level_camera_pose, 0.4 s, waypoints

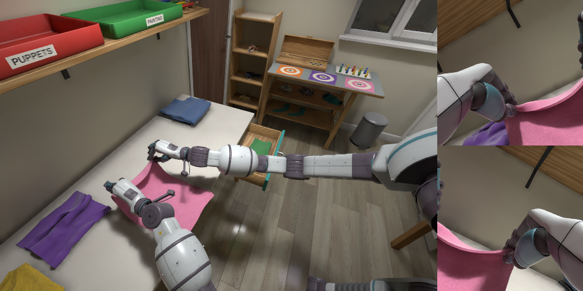R -291 723 678, -69 70 18, -64 -71 29, 0, tips 22 45 155, 31 62 155, 7 64 155. L -375 724 483, -60 70 39, 65 71 -28, 4, tips 21 -49 154, 31 -66 156, 6 -79 151. Base. Camera 1649, 3 68 73, 100 -4 0
R427681419431570518436429529000t500500500i500500500m500500500 L406681371440570539565571472004t500500500i500500500m500500500 B500500500

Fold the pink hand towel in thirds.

R436683415431570518436429529000t504542481i497474488m500487493 L415683366440570539565571472000t505462482i496530485
